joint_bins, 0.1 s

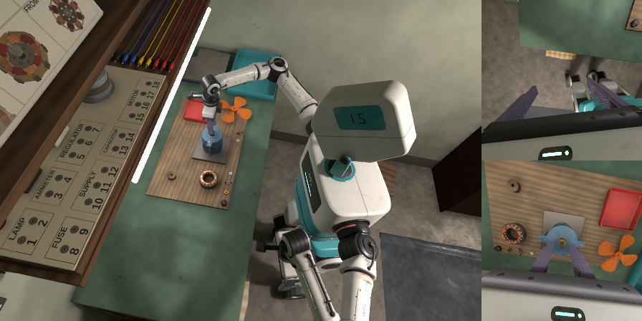R joints 110 65 -104 91 -81 94 -140, 469 -406 1024, -1 0 -100, -26 -97 0, 44. L joints 113 67 -83 138 118 -101 75, 272 240 1080, 0 0 -100, 0 -100 0, 128. Torso joints 388. Base. Camera 484 462 2103, -10 -53 -84, -99 9 6

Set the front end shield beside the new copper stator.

127 129 128 129 128 127 128 87 128 128 128 128 128 128 128 255 128 128 128 128
